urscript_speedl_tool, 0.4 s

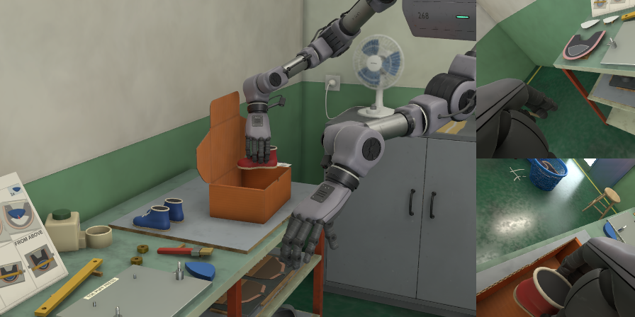R 74 514 1900, 0 98 21, 2 21 -98, 25, tips 15 27 124, 22 66 125, 5 67 125, -13 67 121, -31 62 110. L 134 489 1111, 0 100 0, 83 0 55, 96, tips 15 12 123, 26 -105 124, 5 -106 125, -16 -106 122, -40 -102 103. Base. Camera 686, 0 26 96, 100 1 0

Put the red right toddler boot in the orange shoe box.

speedl(in_tool([0.011, -0.060, 0.019, -0.07, -0.04, -0.15]), a=5) # right
rq_move(229) # right
set_thumb([0.000, 0.000, 0.000]) # right
set_index([0.000, 0.000, 0.000]) # right
set_middle([0.000, 0.000, 0.000]) # right
set_ring([0.000, 0.000, 0.000]) # right
set_little([0.000, 0.000, 0.000]) # right
speedl(in_tool([0.000, 0.000, 0.000, 0.00, 0.00, 0.00]), a=5) # left
rq_move(0) # left
set_thumb([0.000, 0.000, 0.000]) # left
set_index([0.000, 0.000, 0.000]) # left
set_middle([0.000, 0.000, 0.000]) # left
set_ring([0.000, 0.000, 0.000]) # left
set_little([0.000, 0.000, 0.000]) # left
set_base([0.000, 0.000, 0.000])
